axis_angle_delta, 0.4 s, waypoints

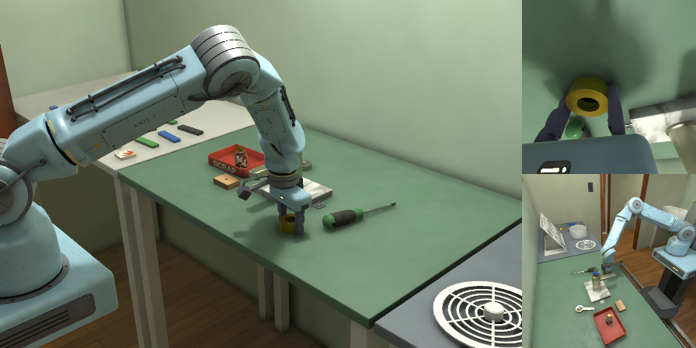R 625 -53 14, 0 0 -100, 14 99 0, 52. Base. Camera -192 -950 680, 59 70 -42, 75 -66 -4

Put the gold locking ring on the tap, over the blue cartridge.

position: 0.4 0.4 7.3; rotation: 0.01 0.02 1.00 26.4; gripper: 4.3
base: 0.0 0.0 0.0
